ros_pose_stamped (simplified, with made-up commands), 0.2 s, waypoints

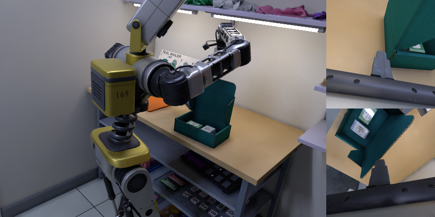R 514 45 315, 10 3 -99, 35 93 7, 0. L 494 180 61, 16 -86 -49, -98 -18 1, 0. Base. Camera -428 -861 660, 52 76 -40, 84 -54 8
right_pose: {position: {x: 0.5144, y: 0.0450, z: 0.3147}, orientation: {x: 0.179, y: 0.982, z: 0.025, w: 0.047}}
right_gripper: {position: 0.0000}
left_pose: {position: {x: 0.4938, y: 0.1802, z: 0.0612}, orientation: {x: 0.665, y: -0.549, z: 0.388, w: 0.327}}
left_gripper: {position: 0.0000}
base: {forward: 0.0000, left: 0.0000, turn_left: 0.000}

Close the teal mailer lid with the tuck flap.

right_pose: {position: {x: 0.5142, y: 0.0448, z: 0.3146}, orientation: {x: 0.178, y: 0.983, z: 0.025, w: 0.047}}
left_pose: {position: {x: 0.5023, y: 0.1422, z: 0.0485}, orientation: {x: 0.632, y: -0.562, z: 0.398, w: 0.355}}
